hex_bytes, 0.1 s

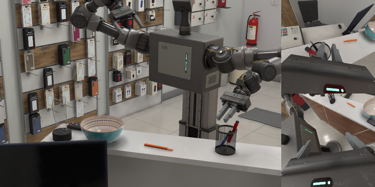R -43 384 2145, 55 68 -49, -77 19 -61, 110. L 325 637 1615, -61 50 -61, -71 1 71, 22. Camera 1875, 0 32 95, 100 0 0

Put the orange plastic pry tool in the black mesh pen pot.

7FD7FB7FD80080080000082488E86B767797876CCF
